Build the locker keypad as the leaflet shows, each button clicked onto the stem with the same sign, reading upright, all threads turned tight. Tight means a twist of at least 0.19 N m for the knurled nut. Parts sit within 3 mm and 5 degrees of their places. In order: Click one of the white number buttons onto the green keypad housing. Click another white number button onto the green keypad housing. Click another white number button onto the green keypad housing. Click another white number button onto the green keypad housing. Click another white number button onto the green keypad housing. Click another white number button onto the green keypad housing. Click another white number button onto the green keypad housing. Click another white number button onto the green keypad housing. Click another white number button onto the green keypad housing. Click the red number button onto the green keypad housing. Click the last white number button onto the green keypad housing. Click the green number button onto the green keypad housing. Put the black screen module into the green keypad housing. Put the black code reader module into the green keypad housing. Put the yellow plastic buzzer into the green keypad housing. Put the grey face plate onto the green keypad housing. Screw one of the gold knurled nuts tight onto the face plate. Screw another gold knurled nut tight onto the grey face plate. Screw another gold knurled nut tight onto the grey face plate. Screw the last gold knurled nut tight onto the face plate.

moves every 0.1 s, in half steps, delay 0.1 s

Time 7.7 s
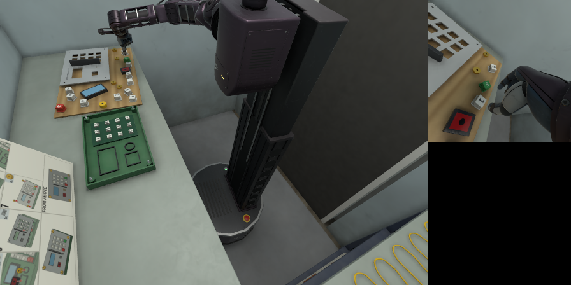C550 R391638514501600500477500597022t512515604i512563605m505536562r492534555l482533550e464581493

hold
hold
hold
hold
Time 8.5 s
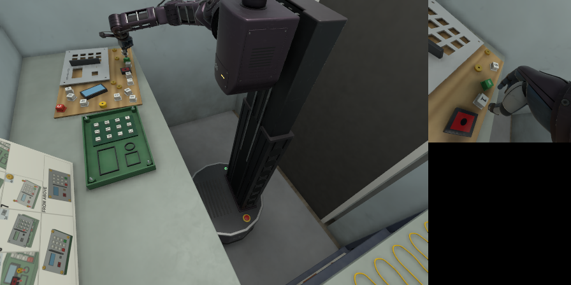C550 R391644513501600500477500597022t512515604i512563605m505536562r492534555l482533550e463582492

R499560498
R501548498
R501532498
R501518498501500502500
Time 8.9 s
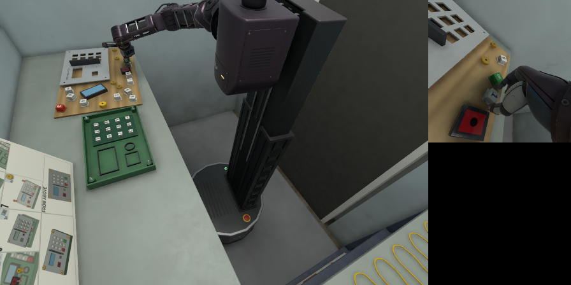C550 R391654513501600500478500598022t512515604i512563605m505536562r492534555l482533550e461586488

R502508499
hold
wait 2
Rt500505500i500496500
hold
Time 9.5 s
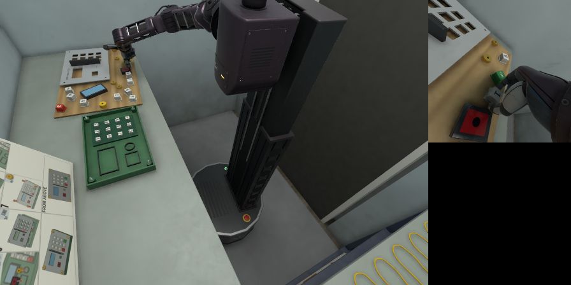C550 R391655513500600500478500598022t512515604i512563605m505536562r492534555l482533550e461587488

Rt500505500i500496500
R501498498t500504500i500496500
Rt500504500i500496500
Rt500504500i500496500
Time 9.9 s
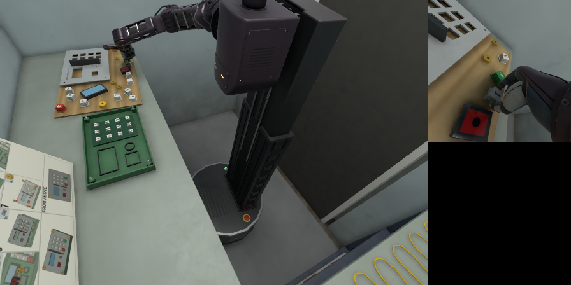C550 R391655513500600500478500598013t512521604i513558605m505536562r492534555l482533550e461587488

Rt500499500i500499500
Rt501505499i501495499l500500499
Rt501510497i501489497m500500498r500500498l500500498
Rt502515496i502486496m500500497
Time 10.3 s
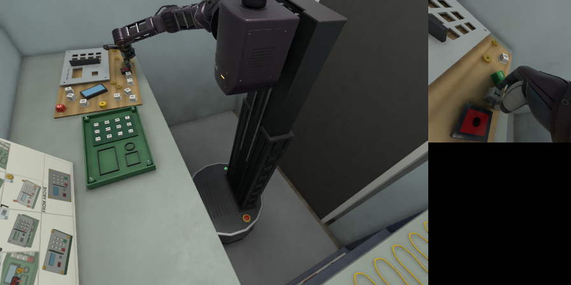C550 R391655513500600500478500598012t512522604i513557605m505536562r492534555l482533550e461587488

R501476498r500500497l501500498
R501440498t501514496i502486496m500500497l501500498
R502406499r500500498
R502394499m500500497r500500498l500500498e512442530
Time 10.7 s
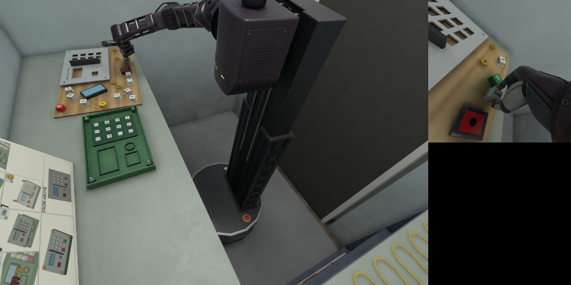C550 R391646513500600500478500598010t513524604i513556605m505536558r492534552l483533547e462582491

R504406499r500500498l500500498e506444523
R501424498e504454515
R501454498m500500498r500500498l500501498e502474508
R501476498
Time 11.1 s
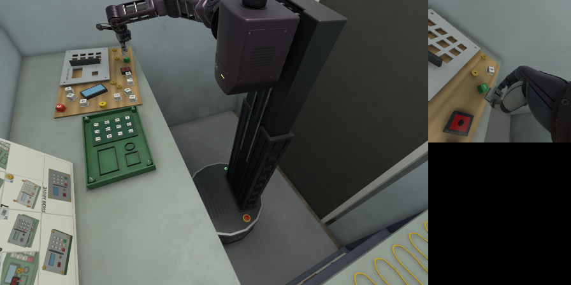C550 R391631513500600500478500598010t512524604i513556605m505536556r492533550l482533545e464573495

hold
Rm500501498r500501499l500501499
hold
R501500496498502501500
R500500479491508505500
R496500457482516509500r499501499e495494497
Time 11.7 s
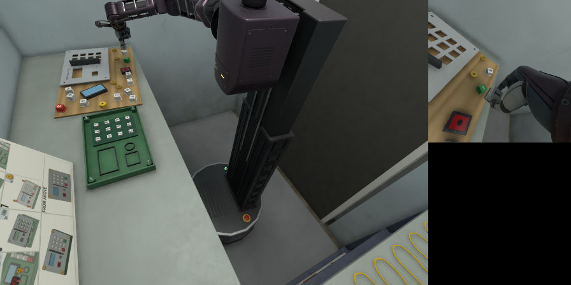C550 R391630513500600499479501598010t512524604i513556605m505537553r492534548l482535543e464573495

R495500429471526514500e491486496
R493500408461536517500e488480495
R496500395456542514500e485484492
R497500391456546512500e482492488
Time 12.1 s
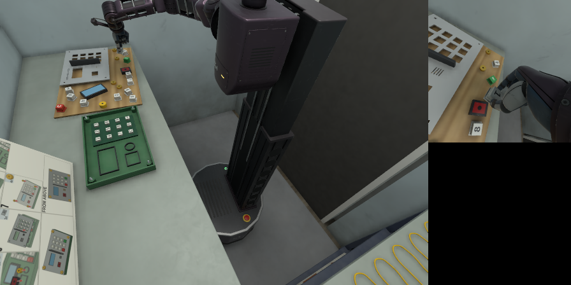C550 R389630498488597480496520598010t512524604i513556605m505537553r491535547l482535543e462570494

R498502388455550508500e482494486
R498502388456552506500e477492484
R499502390461554502500e478492481
R502500394464552498500e473486478
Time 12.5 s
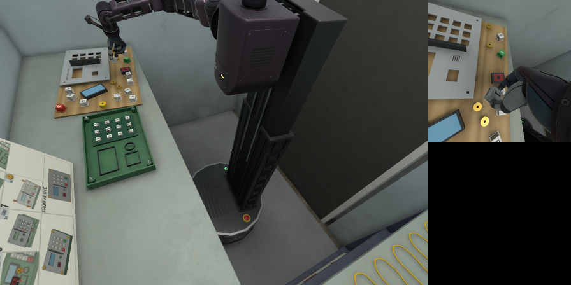C550 R388631477472587460525547585010t513524604i513556605m505537553r491535547l482535543e458568491

R504502393465554495500e470482475
R506500395466556491500e470482473
R507500396470556488500e469482469
R508500394471558485500e465486464
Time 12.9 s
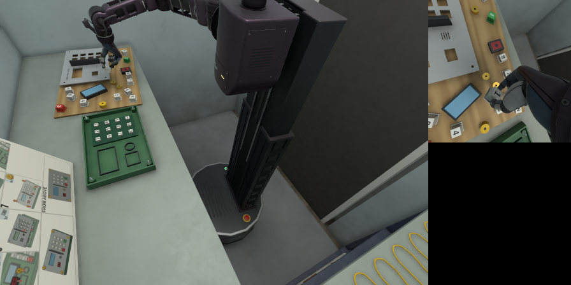C550 R388631457459579454554561557010t513524604i513556605m505537553r491535547l482535543e452565486

R509500398476558482500
R513500397477560477500
R512500403481558476500
R513500405483556476500
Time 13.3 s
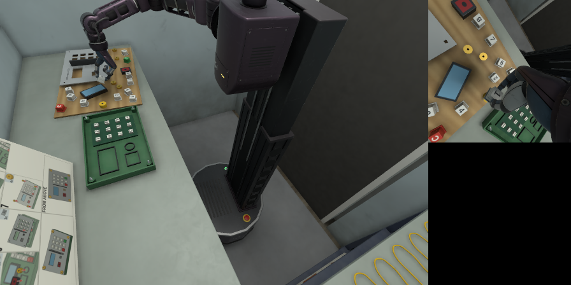C550 R389631437452578460578559521010t513524604i513556605m505537553r491535547l482535543e446565479

R514500407484556473500
R514500407488556472500
R514498409489556470500
R515500411491556469500
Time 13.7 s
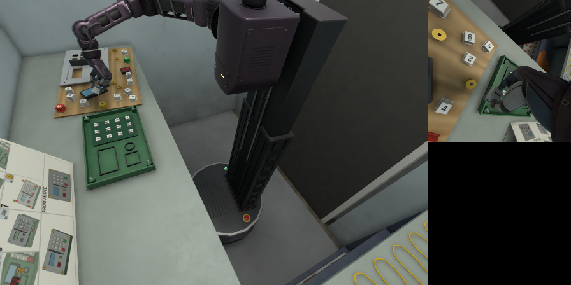C550 R391632422452582469588546488010t513524604i513556605m505537553r491535547l482535543e442567472

R515502413495556468500e478504450
R515504413497556468500e476506444
R516504415499554467500e478506444
R516506417499554465500e483510445
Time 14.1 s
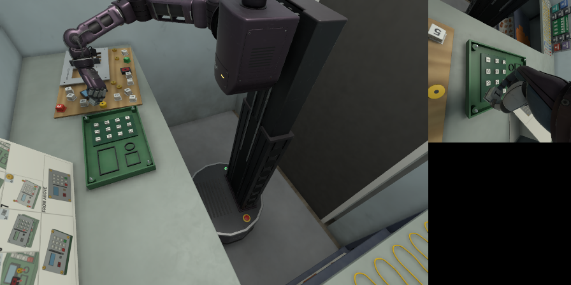C550 R393632405462591483584527454010t513524604i513556605m505537553r491535547l482535543e437568462

R516506417501554465500
R514508417501554465500
R513514422503552466500
R513518428504550468500
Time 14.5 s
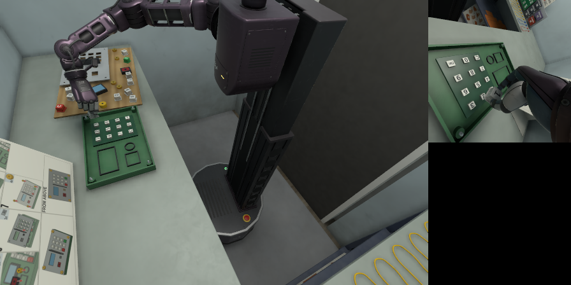C550 R397635387483598495563507423010t513524604i513556605m505537553r491535547l482535543e433571447

R511526441505540474500
R509536456503530481500
R506544476501518489500
R504546491
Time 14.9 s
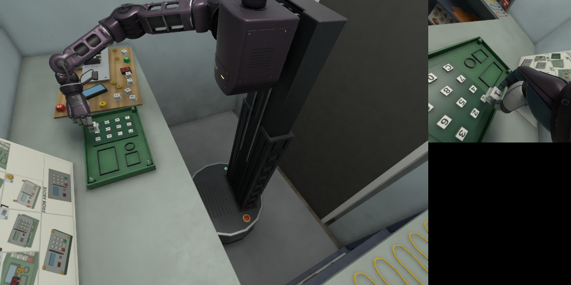C550 R399640377499600500542500409010t512524604i513556605m505537553r491535547l482535543e433576438

R503540497
R502532499
R501520498
R502510499
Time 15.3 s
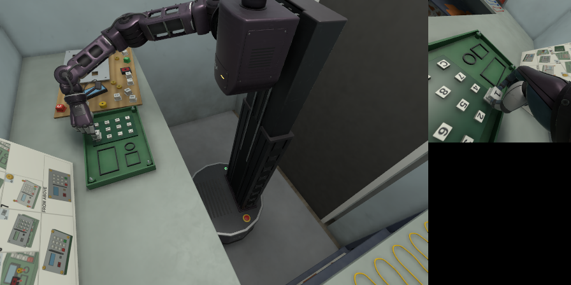C550 R399648377500600500540500409010t512524604i513556605m505537553r491535547l482535543e434580436

hold
R502500499
hold
hold
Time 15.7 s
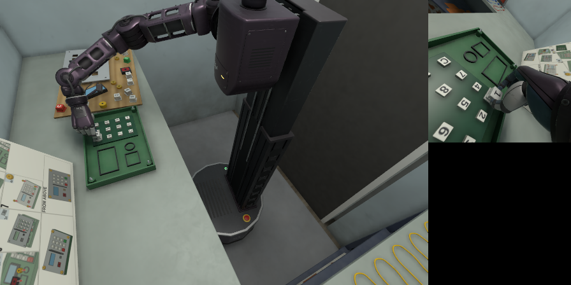C550 R399649377500600500541500409010t512524604i513556605m505537553r491535547l482535543e434581436

hold
R502498499500498500500
R502500499501496498500
R501504498
R501508498
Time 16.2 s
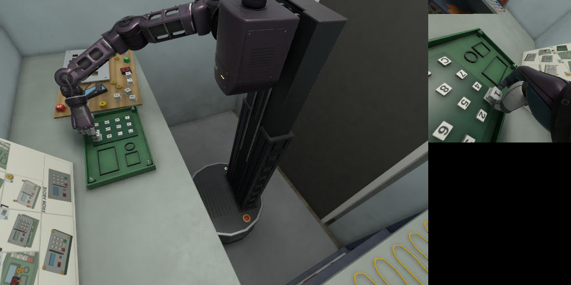C550 R399649377501600500542500409010t512524604i513556605m505537553r491535547l482535543e434581435

R501510498
R502512499
R504512499
R504514499
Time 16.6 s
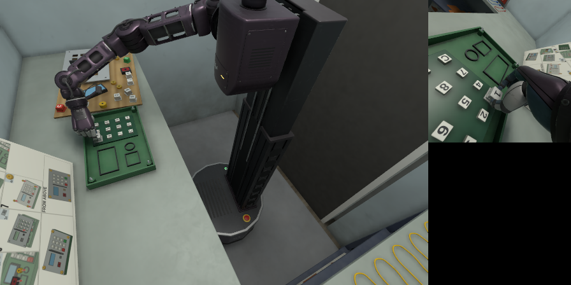C550 R398652376501600500542500409010t512524604i513556605m505537553r491535547l482535543e434583432

R504512499
R502514499
hold
hold
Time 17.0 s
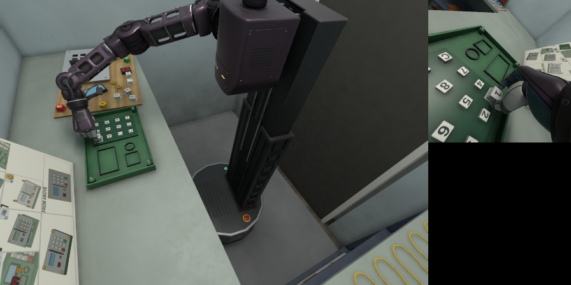C550 R399652376501600500542499409010t512523604i513556605m505537553r491535547l482535543e435584431

hold
R502506499t500507498i501493498
R504500499t500501500i500500501
R502498499t500498500i500502500
R502490499t500498500i500502500
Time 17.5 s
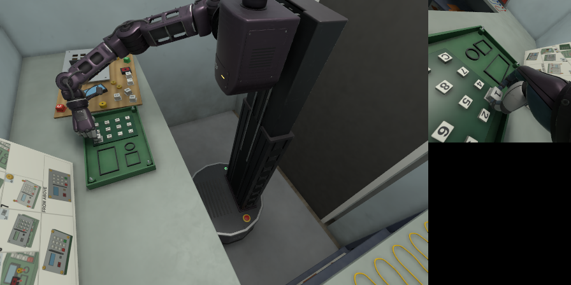C550 R399652376501600500542500409013t512522604i512557605m505537553r491535547l482535543e435583432

R502462499
R504430499
R504412499t500499500m500500501r500500501l500500501
R504410499i500501500m500499505r500498502
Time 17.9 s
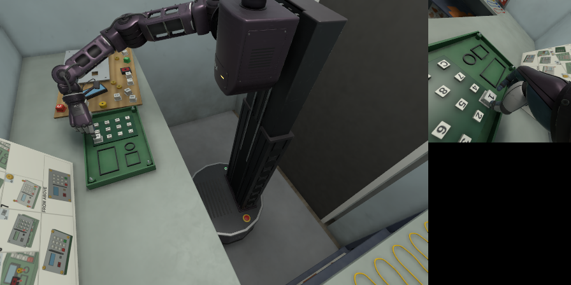C550 R399644376501600500542500409014t512521604i513558605m505537553r491535547l482535543e433579435

R502426499t500498500m500500505r500499505l500498505
R502444499500500500500i500501500m500500505l500499503
R504468499i500501500m500500502r500500503
Rm500500502r500500502l500500501
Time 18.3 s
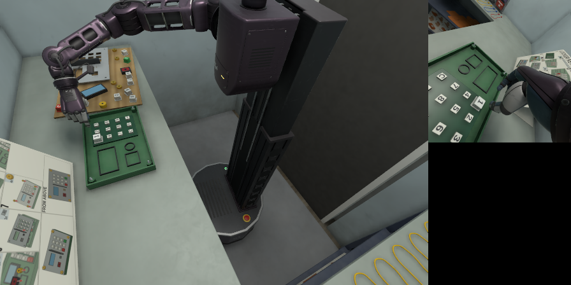C550 R399630376501600500542500409017t512519604i513560605m505537559r491534552l481534547e432570440

Rm500500502
R501500498r500500502l500500501
Rm500500502l501500501
Rm500500502r500500502l501500501
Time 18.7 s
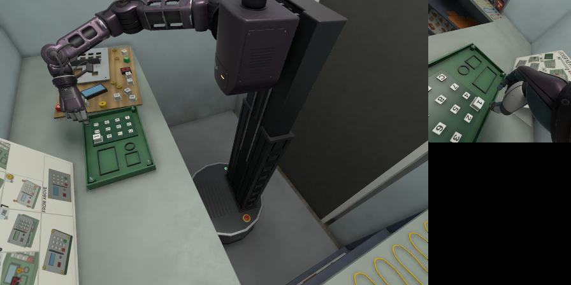C550 R399630376501600500542500409017t512519604i513560605m505537561r491534554l481534548e432570440

R502498499498500501500
R501494498494502502500l500500501
R498488492484506502500
R493480490472514504500e503498534
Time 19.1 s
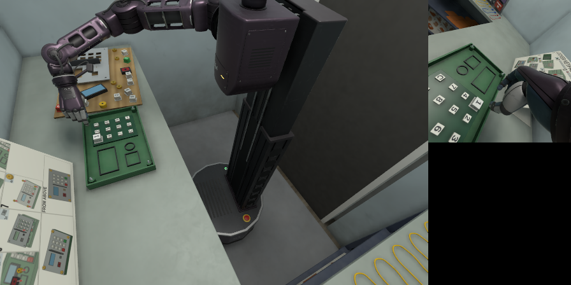C550 R398629376500600496541496409017t512519604i513560605m505537562r491534556l482533549e432570442

R483470490462522504500e507492546
R472458495454530507500e510488557
R462450506450540508500e512490565
R451448524450554508500e520488580
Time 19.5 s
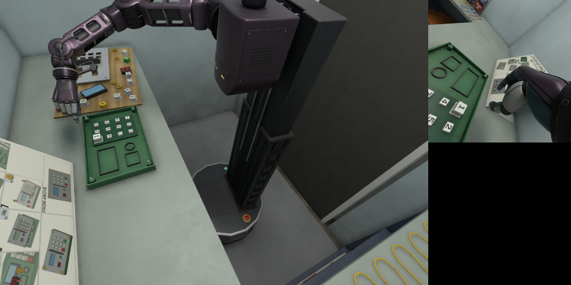C550 R393622374493595468524471407017t512519604i513560605m505537562r491534556l482533549e434568452

R439450548454568507500e526488586
R432462577463578502500e533488588
R431480609474586497500e542492592
R444504634489590489500e545490587
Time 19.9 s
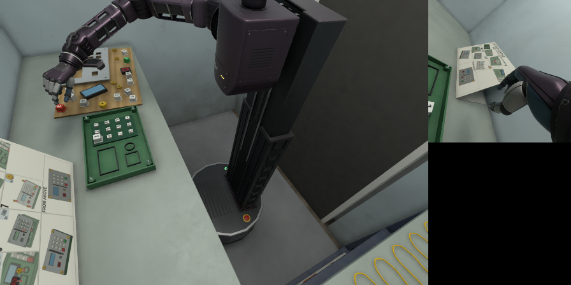C550 R381614384473585454486449415017t512519604i513560605m505537562r491534556l482534549e438566465

R466532653502590479500
R497552661512584468500e555492578
R527566658518576460500e555494570
R555574647523564454500e552494560
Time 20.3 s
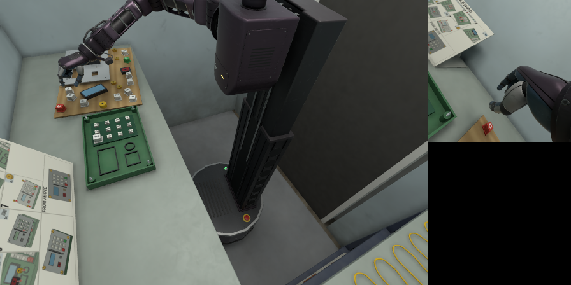C550 R376623419468592478429461441017t512519604i513560605m505537562r491534556l482534549e450564484

R574570625524550452500e547496549
R581558596521536455500e542498540
R575546568516526462500
R558530544511516472500
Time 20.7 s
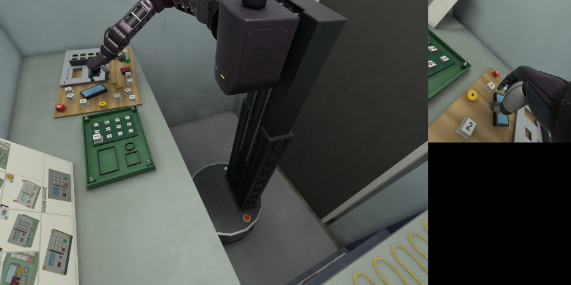C550 R392635440493600497408492461017t512519604i513560605m505537562r491534556l482534549e459563493

R533514520506508484500
R512504505
hold
hold
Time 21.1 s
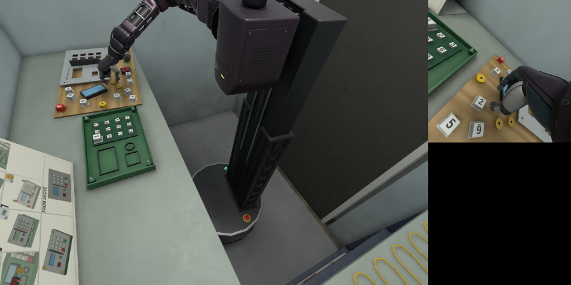C550 R396637443500600499407500464017t512519604i513560605m505537562r491534556l482534549e461563494

hold
R503518497t500497500i500503500
R505538496502498499500
R505558496
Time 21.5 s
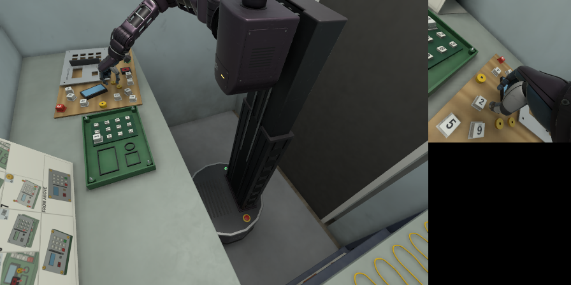C550 R396641443500600500407500464020t512517604i513562605m505537562r491534556l482534549e460564493

R505566496
R504562499
R503548497
R501530498
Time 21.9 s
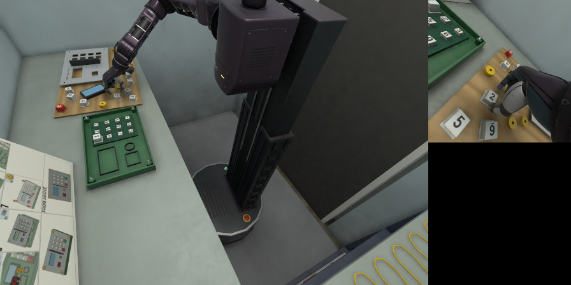C550 R397652443501600500407501463021t512516604i513563605m505537562r491534556l482534549e457569490

R501518498
R502508499
hold
hold
